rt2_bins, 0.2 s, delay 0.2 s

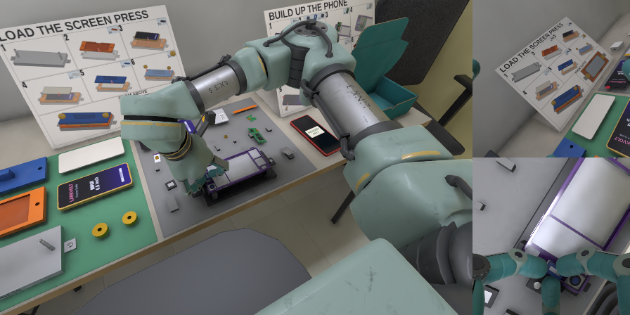R 412 -120 845, 14 -32 -94, -99 -6 -13, 11, tips 0 -13 132, 13 7 132, -12 6 132. L 503 277 1046, 75 -66 -6, -66 -75 -1, 142, tips 0 82 147, 71 -41 147, -71 -41 147. Base. Head -27 49. Camera 94 -33 1283, 58 -30 -76, -45 -89 0

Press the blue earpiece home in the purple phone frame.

0 128 128 129 128 128 128 221 128 127 128 128 128 128 128 129 129 128 128 128 128 128 128 0 128 128 128 128 128 128 128 128 128 128 128 128 128 128
